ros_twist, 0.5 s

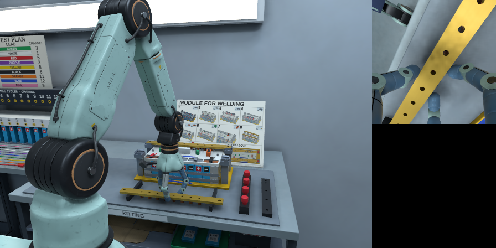R 326 -94 35, -11 0 -99, 99 -1 -11, 43, tips 0 -30 147, 26 14 146, -25 15 147. Base. Camera -453 -362 526, 93 24 -28, 25 -97 -3

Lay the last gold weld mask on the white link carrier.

twist: {linear: {x: -0.001, y: 0.000, z: 0.000}, angular: {x: 0.00, y: 0.00, z: 0.00}}
gripper: {position: 0.034}
thumb: {thumb_x: 0.000, thumb_y: -0.007, thumb_z: 0.000}
index: {index_x: -0.013, index_y: -0.007, index_z: 0.002}
middle: {middle_x: 0.013, middle_y: -0.007, middle_z: 0.000}
cmd_vel: {linear: {x: 0.000, y: 0.000}, angular: {z: 0.000}}
